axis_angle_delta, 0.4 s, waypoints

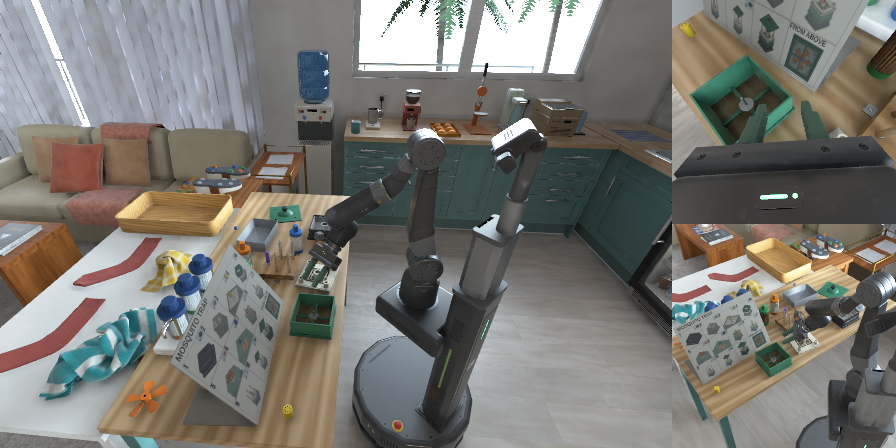R 263 374 103, -5 76 -65, 100 7 1, 43. Base. Camera -425 845 876, 64 -55 -55, -65 -76 0

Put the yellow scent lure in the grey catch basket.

position: -7.2 7.3 0.0; rotation: 0.00 0.03 1.00 10.3
